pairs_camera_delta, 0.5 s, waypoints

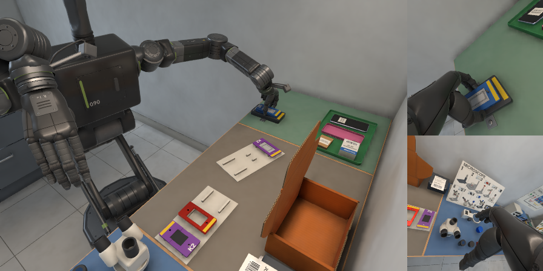R -245 45 495, 2 79 61, 51 52 -68, 96, tips 15 -12 123, 21 106 124, 4 106 125, -13 107 122, -28 104 102. L 297 -121 1165, -1 78 62, -61 49 -63, 51, tips 15 -14 124, 24 -80 125, 6 -80 125, -10 -43 56, -22 -42 50. Base. Camera 1438, -2 -79 -61

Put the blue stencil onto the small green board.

R: position x=+0 y=+1 z=+0 | L: position x=+0 y=+0 z=-1 rotation rx=-0.2 ry=+0.1 rz=-0.1 grip=+4 thumb thumb_x=+0 thumb_y=+2 thumb_z=+0 index index_x=+0 index_y=-2 index_z=+0 middle middle_x=+0 middle_y=-2 middle_z=+0 ring ring_x=+1 ring_y=+1 ring_z=+0 little little_x=+0 little_y=+0 little_z=+0 | base forward=+0 left=+0 turn_left=+0.0
